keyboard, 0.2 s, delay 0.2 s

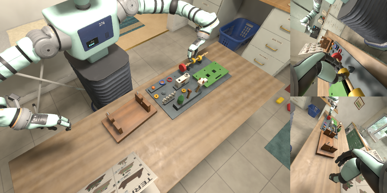R -314 511 199, 1 100 0, 99 -1 10, 32, tips 13 17 105, 20 62 105, 5 62 106. L 271 615 661, 15 96 -22, 81 1 59, 11, tips 13 -27 105, 19 -50 106, 5 -51 105. Base. Camera 699, -1 84 54, 100 1 0

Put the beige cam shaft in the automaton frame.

L> a30 r22 s28 i1 j1 x11
